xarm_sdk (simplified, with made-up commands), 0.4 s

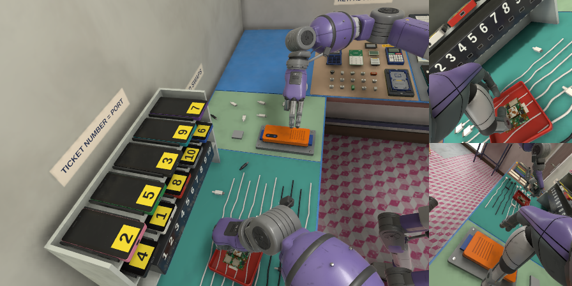R 500 -201 117, 1 0 -100, 6 100 0, 96, tips 15 -13 123, 24 105 125, 6 107 125, -10 40 65. L 619 243 63, 0 0 -100, -98 22 0, 12, tips 18 -28 107, 18 -66 108, 6 -44 74, -10 -40 66. Base. Camera 500 505 719, 28 -64 -71, -96 -25 -15
right.set_servo_cartesian([500.0, -201.5, 116.7, 180.0, 0.3, 176.5])
right.set_gripper_position(850)
right.move_thumb(15.3, -12.7, 122.9)
right.move_index(23.9, 104.6, 124.7)
right.move_middle(6.3, 106.7, 125.4)
right.move_ring(-10.2, 40.2, 65.0)
left.set_servo_cartesian([619.3, 243.4, 62.8, -179.9, 0.0, -102.8])
left.set_gripper_position(106)
left.move_thumb(17.6, -27.8, 106.6)
left.move_index(17.9, -65.8, 107.7)
left.move_middle(6.5, -43.7, 74.4)
left.move_ring(-10.3, -39.9, 65.8)
base.move(0.0, 0.0, 0.0)

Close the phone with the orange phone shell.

right.set_servo_cartesian([483.2, -213.6, 136.6, 179.9, 0.0, 176.6])
right.move_thumb(15.4, -12.1, 123.0)
right.move_index(23.9, 105.9, 124.3)
right.move_middle(6.7, 107.3, 125.2)
right.move_ring(-10.2, 40.2, 65.5)
left.set_servo_cartesian([619.4, 243.5, 62.4, -180.0, 0.1, -102.8])
left.set_gripper_position(107)
left.move_thumb(17.6, -27.3, 106.5)
left.move_middle(6.5, -43.8, 74.6)
left.move_ring(-10.3, -39.9, 65.9)
base.move(0.0, 0.1, 0.0)
